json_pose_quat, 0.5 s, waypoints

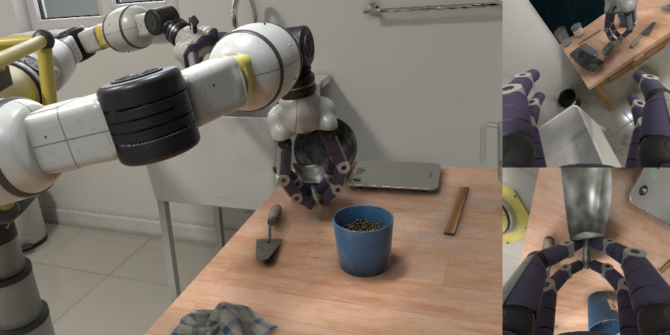R 783 -57 56, 10 1 -99, 99 3 10, 10, tips 30 -17 234, 29 18 234, -29 20 234, -29 -19 234. L 631 395 247, 66 -56 -49, -74 -55 -37, 202, tips 29 117 235, 29 -117 235, -29 -117 235, -29 117 234. Camera 654 -1218 583, -1 93 -36, 99 -3 -10
{"right": {"position": [0.783, -0.057, 0.056], "rotation": [0.034, 0.696, 0.716, 0.038], "gripper": 0.010, "thumb": [0.030, -0.017, 0.234], "index": [0.029, 0.018, 0.234], "middle": [-0.029, 0.020, 0.234], "ring": [-0.029, -0.019, 0.234]}, "left": {"position": [0.631, 0.395, 0.247], "rotation": [0.065, 0.725, -0.468, 0.501], "gripper": 0.202, "thumb": [0.029, 0.117, 0.235], "index": [0.029, -0.117, 0.235], "middle": [-0.029, -0.117, 0.235], "ring": [-0.029, 0.117, 0.234]}}

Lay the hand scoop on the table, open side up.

{"right": {"position": [0.781, -0.059, 0.036], "rotation": [0.089, 0.684, 0.724, -0.010], "gripper": 0.000, "thumb": [0.030, 0.009, 0.221], "index": [0.029, -0.021, 0.214], "middle": [-0.029, -0.018, 0.215], "ring": [-0.029, 0.018, 0.215]}, "left": {"position": [0.631, 0.396, 0.247], "index": [0.029, -0.117, 0.234], "middle": [-0.029, -0.117, 0.234]}}
